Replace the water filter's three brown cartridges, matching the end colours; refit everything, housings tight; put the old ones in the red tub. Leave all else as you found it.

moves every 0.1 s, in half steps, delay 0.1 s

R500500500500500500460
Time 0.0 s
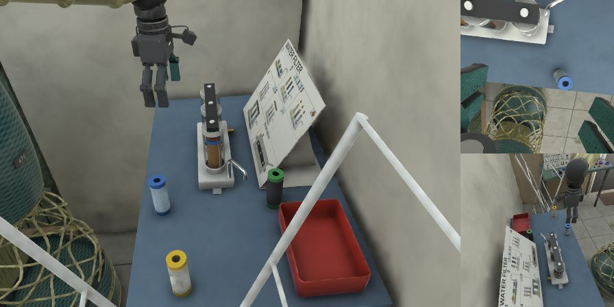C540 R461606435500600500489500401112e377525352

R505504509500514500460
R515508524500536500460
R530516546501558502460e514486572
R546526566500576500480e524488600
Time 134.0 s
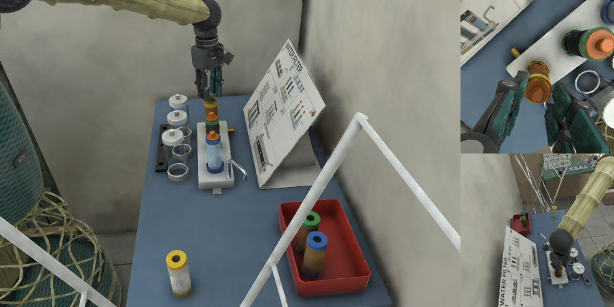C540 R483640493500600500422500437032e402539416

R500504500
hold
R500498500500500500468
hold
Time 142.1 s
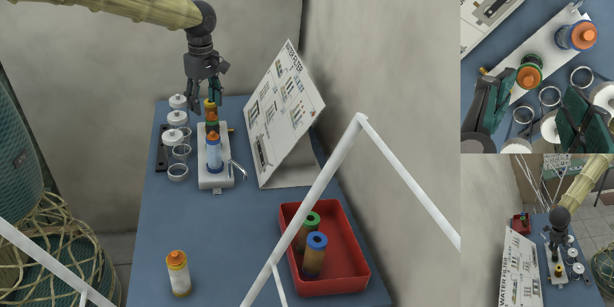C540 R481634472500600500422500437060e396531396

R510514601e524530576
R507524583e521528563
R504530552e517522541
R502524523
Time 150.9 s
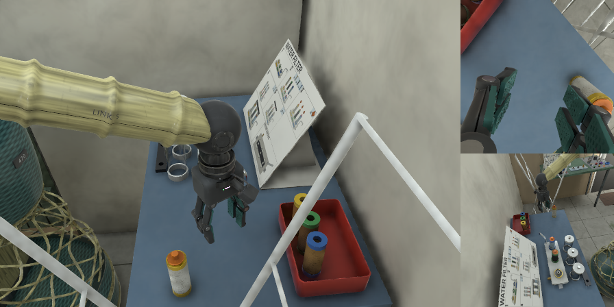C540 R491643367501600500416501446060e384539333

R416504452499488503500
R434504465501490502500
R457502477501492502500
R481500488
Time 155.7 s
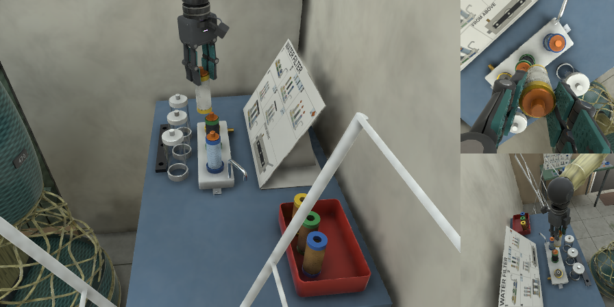C540 R481608466500600499422499438037e389525393

R508530597e527528573
R508554585
R505576566
R503588542
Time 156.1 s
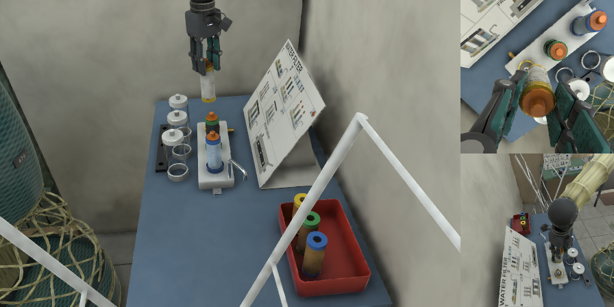C540 R483615487499600499422499438037e395531410

R501594521e528528517
R501580508e525522505
R500558500
R499530498
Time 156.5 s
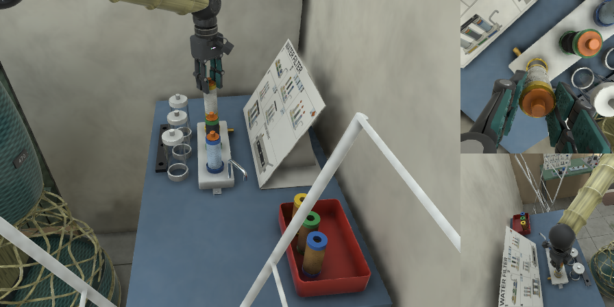C540 R483634494500600500422499437037e401537415

R497512499
hold
hold
hold
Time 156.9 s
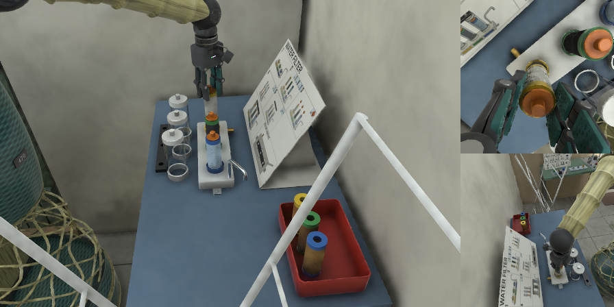C540 R483638493500600500422500437037e402538416

R500500500
R500504500
R498508501
R498508501
R500508500
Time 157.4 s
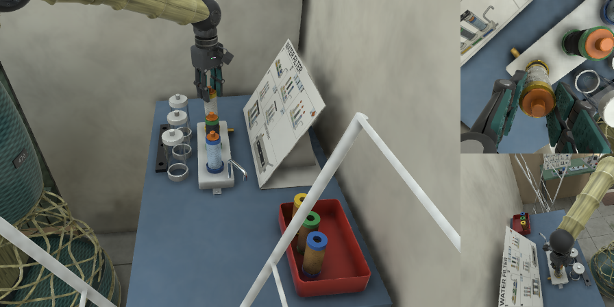C540 R483639494500600500422500437037e402538416

R500510500
R500512500
R500510500
R499508498
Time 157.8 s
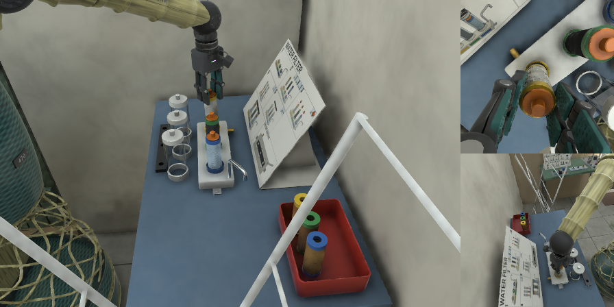C540 R483642493500600500422500437037e402539416

R499510498
R500510500
R501510502
R498510501
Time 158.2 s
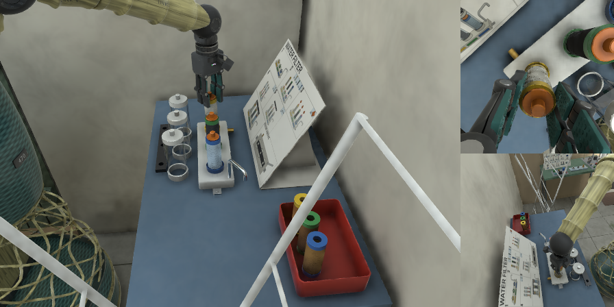C540 R483644493500600500422500437037e403539417

R498510501
R500510500
R500510500
R500510500
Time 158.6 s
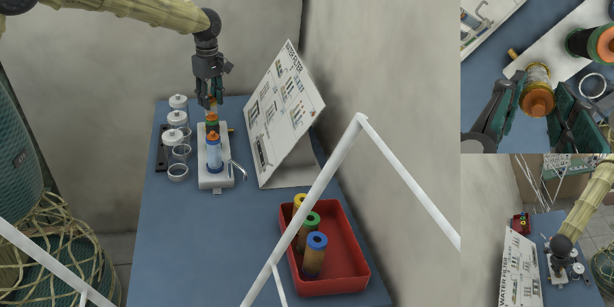C540 R483646493500600500422500437037e403540417

R497510499
R498508501
R500500500
hold
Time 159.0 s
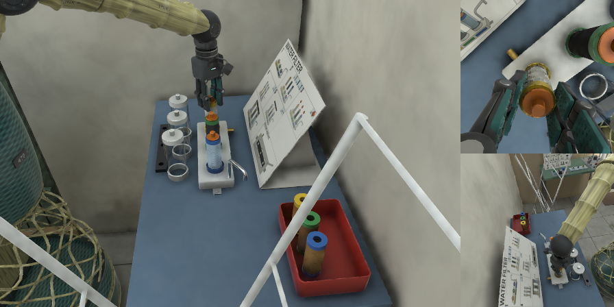C540 R483647493500600500422500437037e403540417

hold
hold
hold
hold
R500500500500500500519
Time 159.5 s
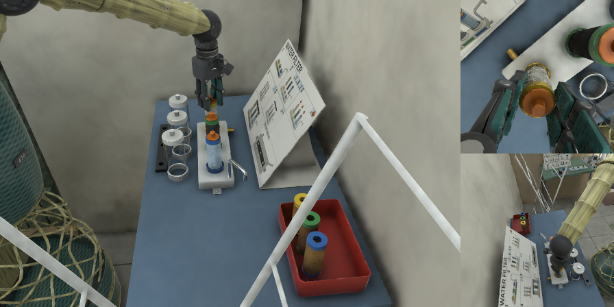C540 R483647493500600500422500437037e404540418

hold
hold
hold
R498496501
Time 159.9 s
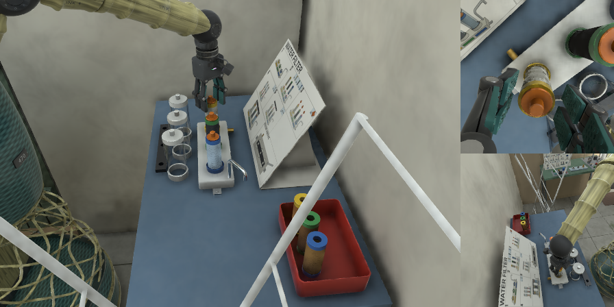C540 R483647493500600500422500437056e404540418

R498480501
R500460500
R496438500
R485430501500500500520
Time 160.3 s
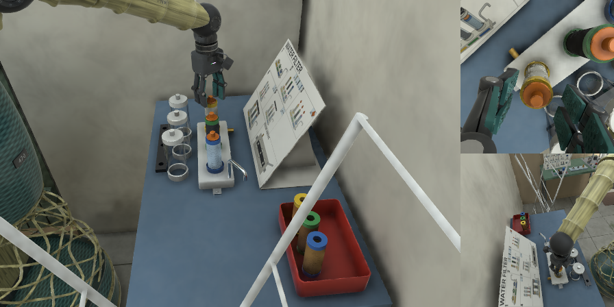C540 R483641493500600500422500438056e402539417

R456450503e467466485
R426478508e460462485
R410506510
R408518511
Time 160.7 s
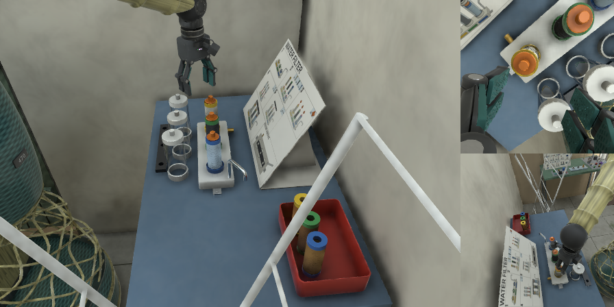C540 R472633494500600500422500438076e395531415

R428518507
R455512504501500502500
R479506501
hold
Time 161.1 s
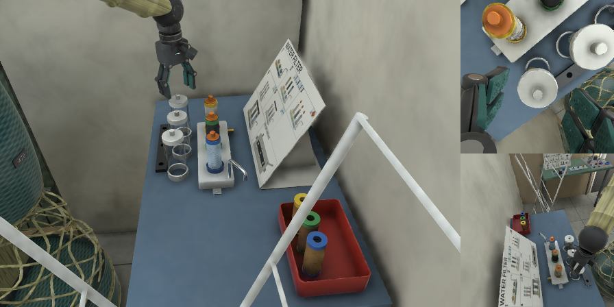C540 R458636496500600500422500438076e386525415

hold
R500502500
R501510502
R501522502
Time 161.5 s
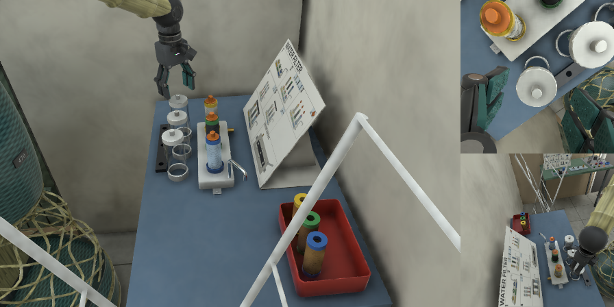C540 R458637496500600500422500438076e386525415

R501536502e516512503
R498544501
R498540501
R500530500500500500467
